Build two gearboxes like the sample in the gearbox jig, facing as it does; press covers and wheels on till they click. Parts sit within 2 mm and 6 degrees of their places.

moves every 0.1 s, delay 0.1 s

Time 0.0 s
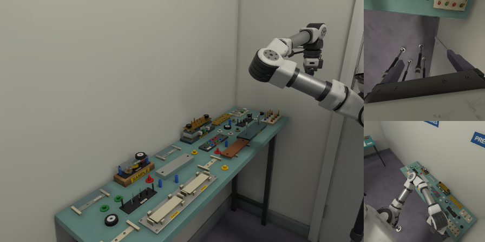C523 R633580520500600499535501594110e567541462

hold
B501502499
B504506496
B508511492
B512517489
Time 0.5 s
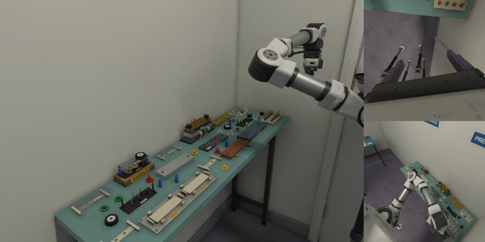C523 R632580519500600499536501593110e565541462

B516523485
B519528482
B522532478
B525535476
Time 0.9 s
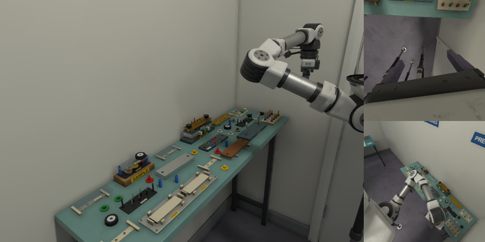C523 R626580515500600499541501591110e556541461

B528538474
B529540473
B530542471
B531543471
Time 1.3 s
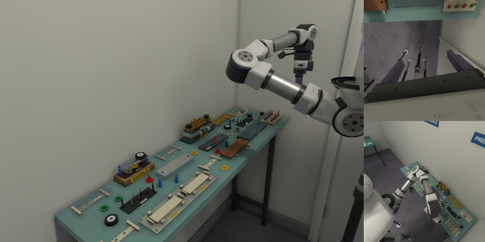C523 R617580510500600499548501588110e543541461

B531543471
B530542471
B529540472
B527538474
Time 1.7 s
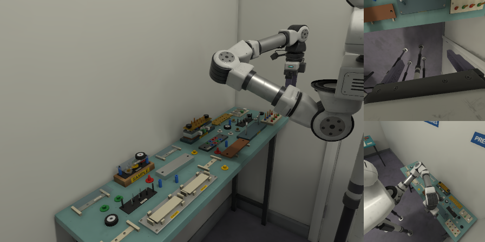C523 R607580505500600499555501583110e529541463

B525535476
B522532479
B519527482
B516522485
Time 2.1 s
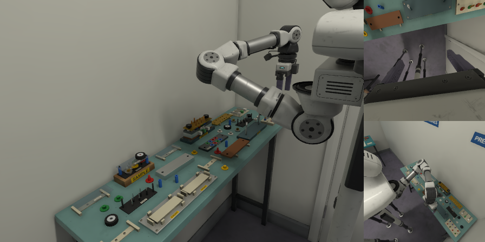C523 R599580501500600499561500580110e519541464

B512517488
B508512492
hold
hold
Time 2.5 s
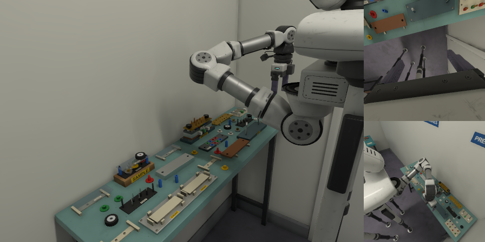C523 R595580500500600499563500578110e514541465

hold
hold
hold
hold
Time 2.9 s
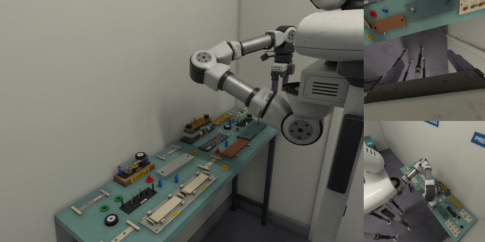C523 R596580500500600499563501578110e515541465

hold
R500499500
R500494500e500494500
R500485500e500485500
R500478500e500478500
R500475500e500476500
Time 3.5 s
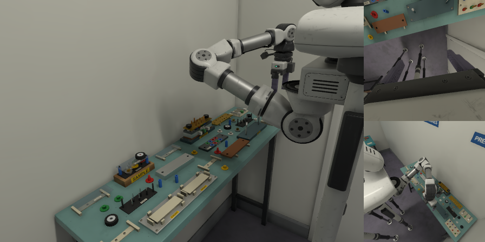C523 R596575500500600499563500578110e515535465

R500475500e500476500
R500479500e500478500
R500487500e499485500
R500496500
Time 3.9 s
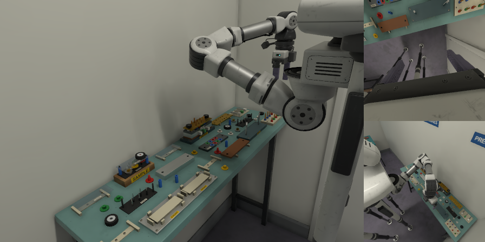C523 R596566500500600499563500578110e515527465

hold
hold
hold
hold
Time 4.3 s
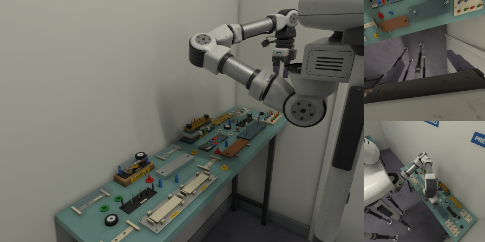C523 R596566500500600499563501578110e515527465

R497494499500499500460
R493489499500498500460
R480490497500495500460
R466494495500492500500
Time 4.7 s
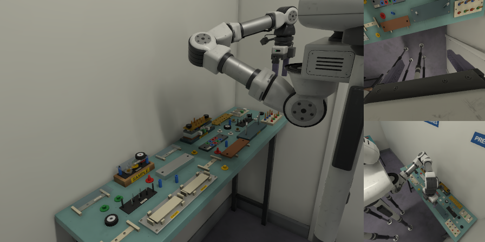C523 R592562500500600499560500580097e513526462

R455498492500489500460
R450499491500487500472
R448500490500486500500e479504449
R448500490500487500500e484497444
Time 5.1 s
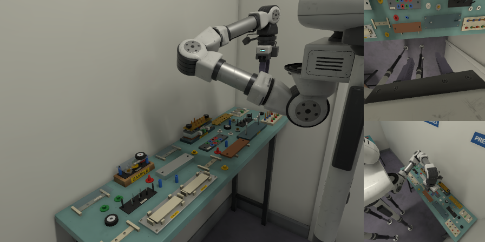C523 R572562496501600500545500589055e503530444

R449500488500487501500e487500447
R449500488500486501500e492499448
R449501487500486501500e496496446
R449501485500486500500e498501451
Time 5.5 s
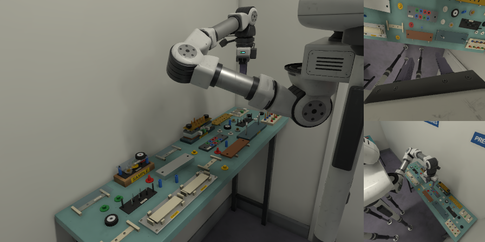C523 R550562491500600500526500597055e499529422

R450502483500486500500e502499452
R450503482499486500500e506495452
R451503480499486501500e507498457
R453504478500486501500
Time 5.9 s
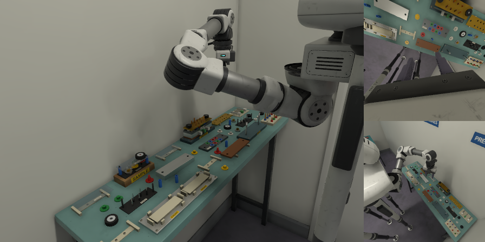C523 R530563484501600499506501600055e500529402

R454506476500486500500e509503461
R455506475500486500500e514495460
R456506472500486501500e514498463
R457507471500486501500e511506468
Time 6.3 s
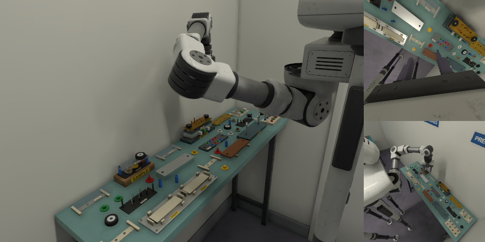C523 R511566473501600500486500599055e505530386

R458510469500486500500
R460510468500486500500
R462511466500486501500e516501471
R463512465500486501500e520493472
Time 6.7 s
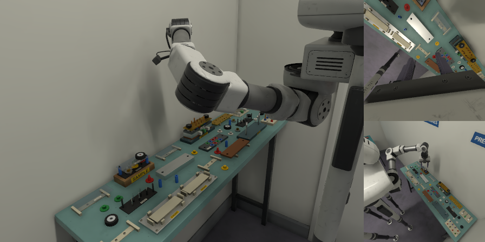C523 R494570460501600500466500594055e510534373

R465514464500487501500e518497475
R466516463500487500500
R467518462500487500500
R469520462500487500500
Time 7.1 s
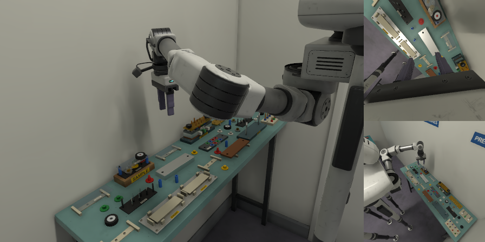C523 R479577444501600501448500586055e516536363

R471523463499488501500
R472526464499488501500
R473529464500489500500
R475532465500489500500
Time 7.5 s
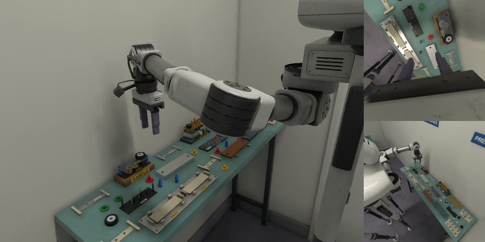C523 R467587429501600500434500576055e520542357

R477536468500490501500
R480540472500491501500
R484544477500493500500
R487546482499495500500
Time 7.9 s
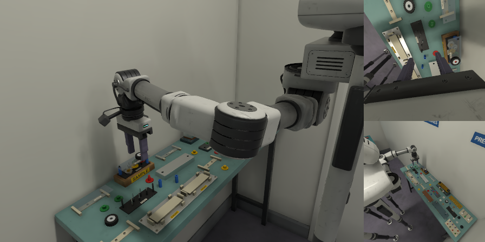C523 R459604417500600501425500566055e522551352

R491544488499497500500
R495538492500498501500
R497530496500498501500
R499523498
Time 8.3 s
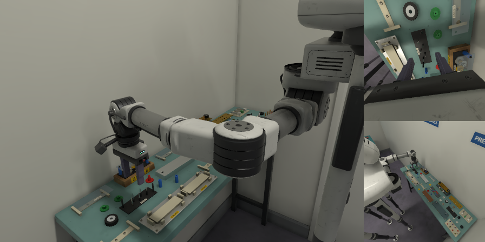C523 R456620413500600500423500563055e522558351

R499513499
R500505500
hold
hold
R502503500
